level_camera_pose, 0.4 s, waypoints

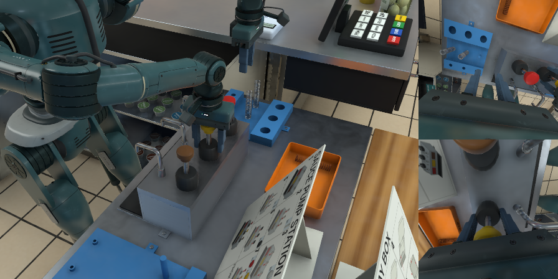R -9 610 724, 0 100 1, -95 -1 32, 50. L 92 506 933, -1 100 -1, -42 -1 -91, 34. Base. Camera 1567, -1 63 77, 100 1 0
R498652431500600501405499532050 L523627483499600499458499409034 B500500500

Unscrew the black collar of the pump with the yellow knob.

R498653431501600498415500447040
